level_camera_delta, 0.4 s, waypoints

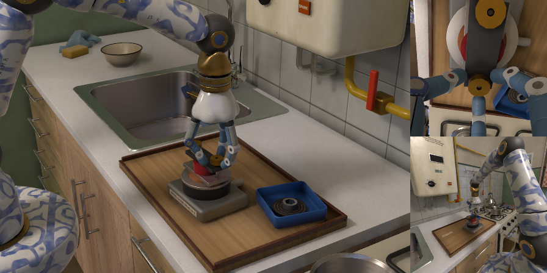R 13 524 970, 0 100 0, 99 0 16, 33, tips 0 -25 147, 21 12 147, -21 13 146. Base. Camera 660, -1 44 90, 100 2 0

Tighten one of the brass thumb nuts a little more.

R500500500500500500489t500507500i494496500m504498500
